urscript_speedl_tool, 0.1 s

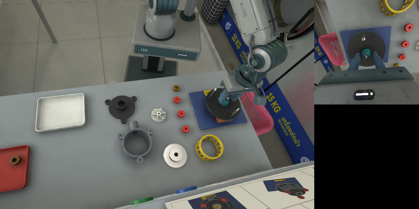R 319 548 325, 1 100 1, -98 1 -21, 40. Camera 1463, 10 88 46, 99 -11 0

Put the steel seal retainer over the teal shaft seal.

speedl(in_tool([-0.001, -0.001, -0.139, 0.00, 0.00, 0.00]), a=5)
rq_move(163)
